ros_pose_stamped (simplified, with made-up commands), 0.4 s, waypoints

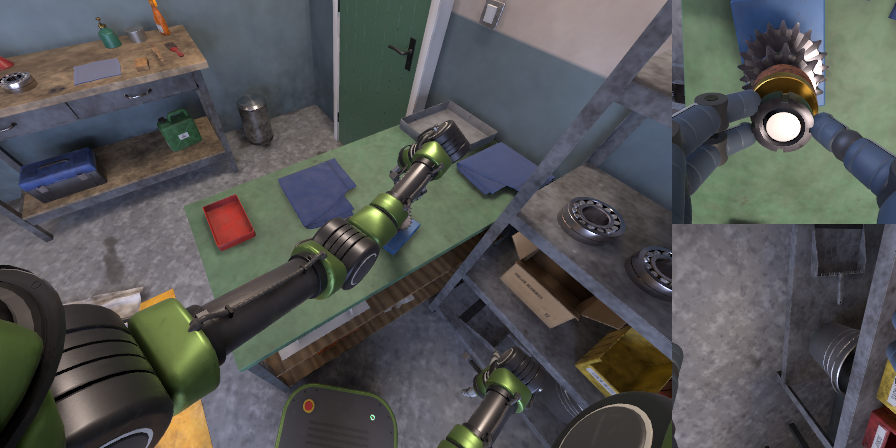R 288 -399 722, 32 -27 -91, 68 -60 42, 126, tips 0 -75 146, 12 74 147, -12 74 147. L 690 -107 1031, 0 0 -100, 71 70 0, 31, tips 0 25 144, 12 -23 146, -12 -24 146. Base. Camera 107 9 1642, 58 9 -81, 15 -99 0
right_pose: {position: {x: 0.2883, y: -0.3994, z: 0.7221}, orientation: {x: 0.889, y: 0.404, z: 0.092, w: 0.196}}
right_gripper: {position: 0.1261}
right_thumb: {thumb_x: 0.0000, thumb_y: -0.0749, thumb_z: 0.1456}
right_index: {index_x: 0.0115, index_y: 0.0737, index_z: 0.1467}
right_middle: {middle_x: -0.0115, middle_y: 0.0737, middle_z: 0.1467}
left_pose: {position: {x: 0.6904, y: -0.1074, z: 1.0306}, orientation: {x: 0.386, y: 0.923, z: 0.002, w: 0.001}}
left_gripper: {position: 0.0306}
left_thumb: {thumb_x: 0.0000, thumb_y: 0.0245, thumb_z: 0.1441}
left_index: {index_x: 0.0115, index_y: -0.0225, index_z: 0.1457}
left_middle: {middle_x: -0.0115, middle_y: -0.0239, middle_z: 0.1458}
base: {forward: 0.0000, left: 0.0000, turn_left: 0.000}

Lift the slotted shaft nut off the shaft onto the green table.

right_pose: {position: {x: 0.2882, y: -0.3994, z: 0.7221}, orientation: {x: 0.889, y: 0.404, z: 0.092, w: 0.196}}
right_index: {index_x: 0.0115, index_y: 0.0736, index_z: 0.1467}
right_middle: {middle_x: -0.0115, middle_y: 0.0736, middle_z: 0.1467}
left_pose: {position: {x: 0.6891, y: -0.1050, z: 1.0508}, orientation: {x: 0.385, y: 0.923, z: 0.002, w: 0.002}}
left_gripper: {position: 0.0156}
left_thumb: {thumb_x: 0.0000, thumb_y: 0.0030, thumb_z: 0.1370}
left_index: {index_x: 0.0115, index_y: -0.0077, index_z: 0.1412}
left_middle: {middle_x: -0.0115, middle_y: -0.0080, middle_z: 0.1412}
base: {forward: -0.0002, left: 0.0002, turn_left: 0.000}
